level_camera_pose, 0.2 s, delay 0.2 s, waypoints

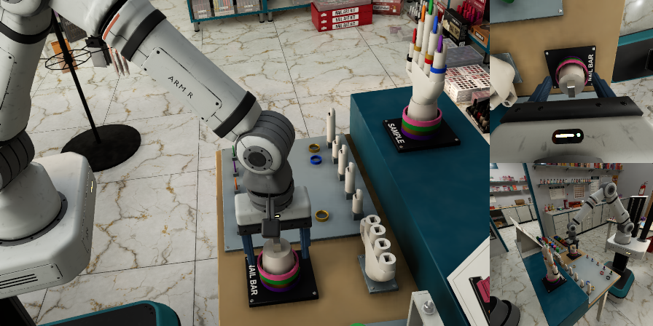R -14 588 524, 0 100 0, -100 0 -6, 78. Camera 649, -7 60 80, 99 12 0
R497647381500600500400500494078

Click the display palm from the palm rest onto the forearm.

R509630381500600500400500494040
